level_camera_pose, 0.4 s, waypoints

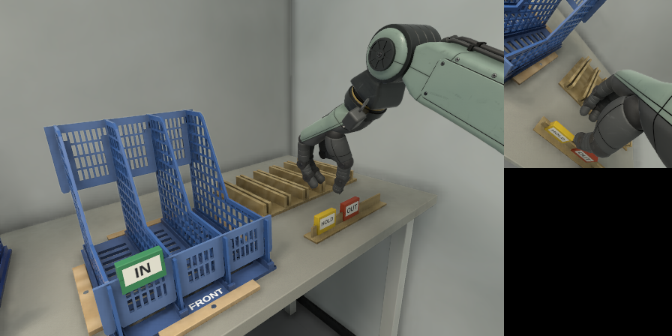R 138 208 526, 14 98 17, -64 -4 77, 30, tips 20 31 149, 31 80 150, 8 81 150, -13 48 79. Camera 325, -1 31 95, 100 5 0
R534552381514598517436496577030t500500500i500500500m500500500r500500500

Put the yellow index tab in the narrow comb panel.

R534567381513598517436495577030i500499500m500499500
